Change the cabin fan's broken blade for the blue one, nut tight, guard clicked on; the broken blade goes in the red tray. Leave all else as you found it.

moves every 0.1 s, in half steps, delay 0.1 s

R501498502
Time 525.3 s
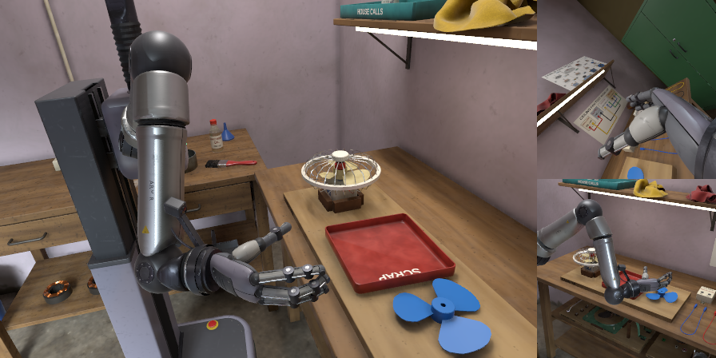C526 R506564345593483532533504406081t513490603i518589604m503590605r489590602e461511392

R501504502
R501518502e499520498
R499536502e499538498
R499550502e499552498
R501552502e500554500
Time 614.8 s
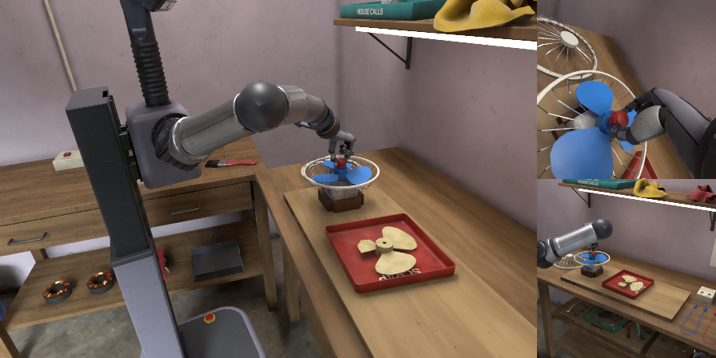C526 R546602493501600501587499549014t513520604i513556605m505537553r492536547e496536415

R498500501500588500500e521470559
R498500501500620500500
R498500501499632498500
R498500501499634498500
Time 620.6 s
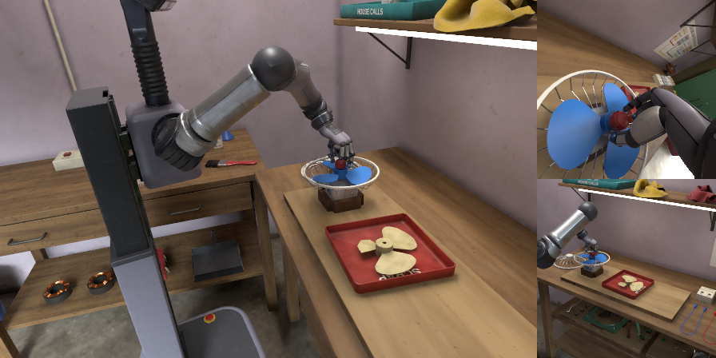C526 R546603493500600500578500437027t513512604i512566605m505536562r492534555e502525444

R496498501499366498500
R496500501500366500500
R497500503500374500500
R499498502501410498500
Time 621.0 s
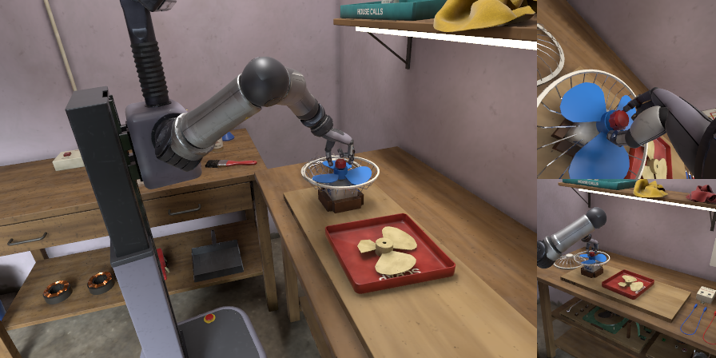C526 R545603493499600500599501513027t513512604i512566605m505536562r492534555e497529424

R501496502
hold
hold
hold
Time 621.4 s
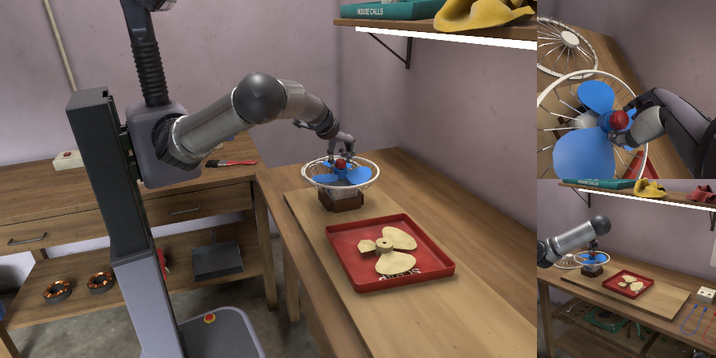C526 R545603493500600501587499550027t513512604i512566605m505536562r492534555e495533416

hold
Rt500505500i500495500
hold
Rt500505500i500495500
Rt500504500i500494500
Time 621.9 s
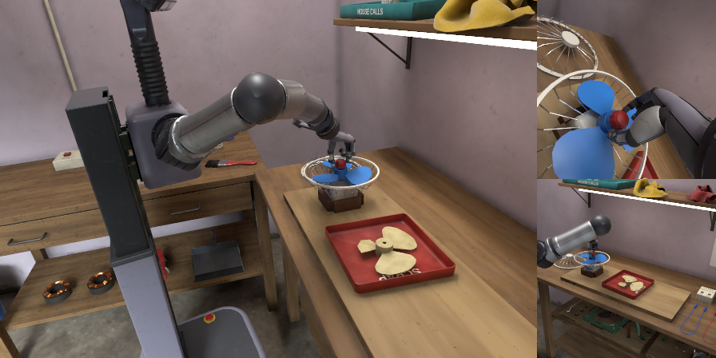C526 R545603493500600501587499550022t513515604i512563605m505536562r492534555e495533416

Rt500504500i500494500
Rt500504500i500494500
Rt500504500i500499500
Rt499500500i501498500
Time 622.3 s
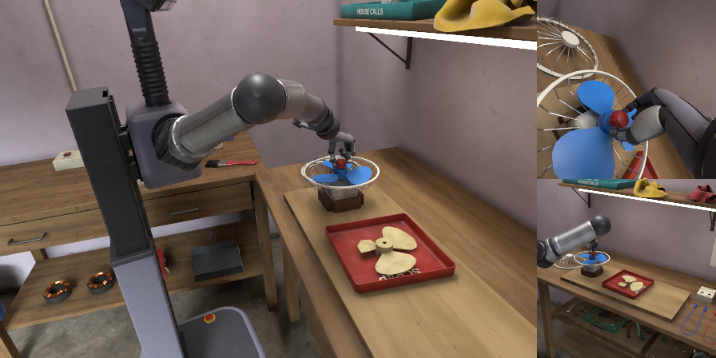C526 R545603493500600501587499550016t513519605i512558606m505536562r492534555e495533416

Rt500507499i501490498
Rt501514496i502483495m500500498r500500497
Rt502520494i503478492m500500497
hold
R496498501500522500500t502520494i504479493m500500497r500500498
R496500501498566501500m500500497r500500498
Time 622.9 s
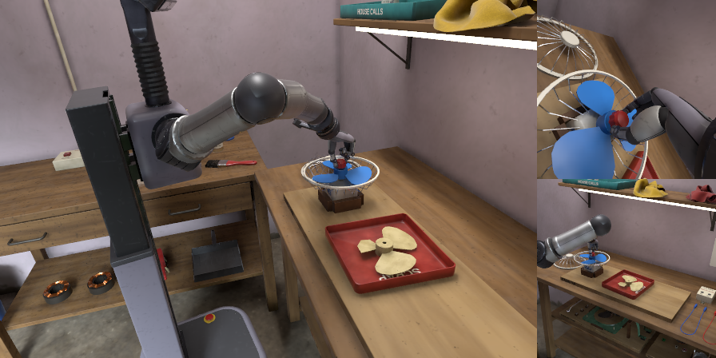C526 R545603493500600501587499549013t513521604i512556605m506536559r492534552e495533416

R497500503498606501500r500500498
R497498503500628500500
R497498503499634498500t504519494m500500497r500500498
R497498503499636498500
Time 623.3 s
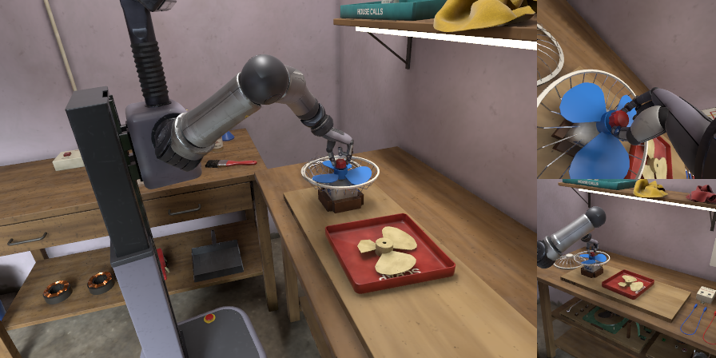C526 R545603493499600500600501492013t511521604i515557606m506536557r492534550e498527427

R497498503499636498500
R497500503500636500500t505520494m500501498r500501498
R497500503498636501500
R497500503498636501500
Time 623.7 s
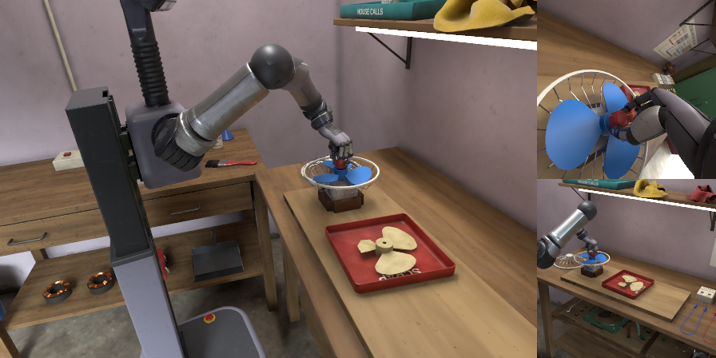C526 R545603493500600500563500422013t511521604i515556606m506537554r492535548e502525447

R497500505498636501500t506520494m500501499r500501499
R497500505500636500500
R497498505500636500500
R499498504500636500500
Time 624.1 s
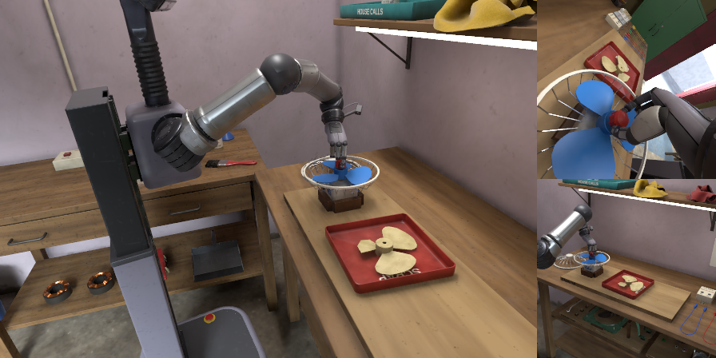C526 R545603493500600499487500401014t512521604i515556606m506538552r492536547e506531460

R499500504501636502500
R501500502501636502500
R501500502500636500500t506520494
R501498502500636500500
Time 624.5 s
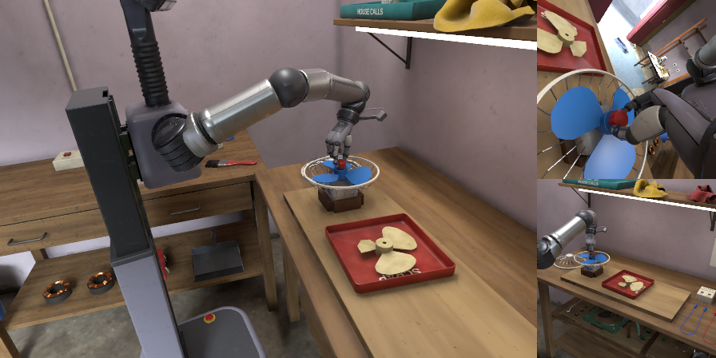C526 R545603493500600500420500440014t513521604i515556606m506538552r492536547e509539463

R500500500500638500500e512520424
R500500500501638502500e509526393
R501500498501638502500e502534368
R501498498502638501500e489530360
